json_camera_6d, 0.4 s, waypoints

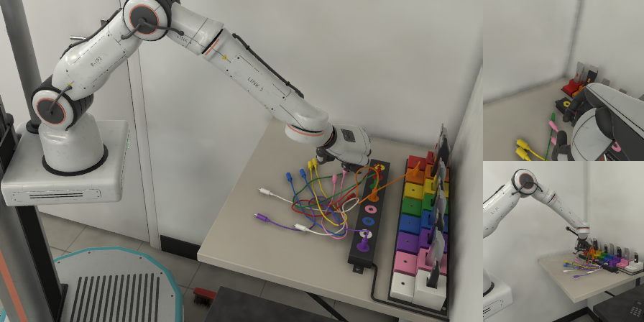R 266 -4 1394, -3 46 89, 98 -15 11, 9, tips 24 45 155, 25 89 157, 9 62 105, -14 57 94, -30 55 85. Base. Camera 919, 2 -79 -61
{"arm": {"position": [0.266, -0.004, 1.394], "rotation": [-0.183, -0.875, 0.449, 0.983, -0.148, 0.111], "gripper": 0.009, "thumb": [0.024, 0.045, 0.155], "index": [0.025, 0.089, 0.157], "middle": [0.009, 0.062, 0.105], "ring": [-0.014, 0.057, 0.094], "little": [-0.030, 0.055, 0.085]}, "base": [0.000, 0.000, 0.000]}

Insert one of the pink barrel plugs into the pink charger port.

{"arm": {"position": [0.261, 0.063, 1.447], "rotation": [-0.308, -0.850, 0.427, 0.948, -0.232, 0.219], "gripper": 0.009, "thumb": [0.024, 0.044, 0.155], "index": [0.025, 0.089, 0.157], "middle": [0.009, 0.062, 0.106], "ring": [-0.014, 0.058, 0.094], "little": [-0.029, 0.056, 0.085]}, "base": [0.000, 0.000, 0.000]}
